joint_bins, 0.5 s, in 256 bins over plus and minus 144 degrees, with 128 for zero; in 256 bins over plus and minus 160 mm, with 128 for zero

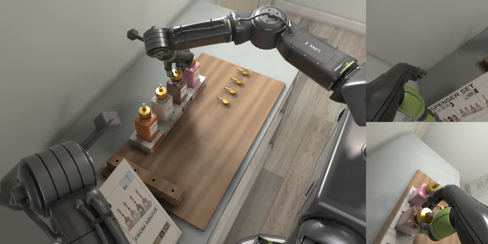R joints 99 18 -105 60 75 -108 129, 596 -232 163, 1 0 -100, -5 -100 0, 28, tips 15 26 124, 23 68 125, 6 70 125, -10 43 56, -22 42 51. L joints -12 125 36 95 112 -70 26, 467 356 411, 0 0 -100, -100 0 0, 96, tips 15 12 123, 21 -106 124, 4 -106 125, -13 -107 122, -28 -104 102. Torso joints 443. Base. Camera 158 455 920, 32 -54 -78, -86 -51 -1

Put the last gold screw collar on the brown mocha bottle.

126 121 127 111 133 123 135 85 127 112 132 129 136 129 129 137 130 128 128 128 128 128 128 128 128 128 128 128 128 128 255 128 128 128 128 128 128 128 128 128 128 128 128 128 128 128 128 128 128 128
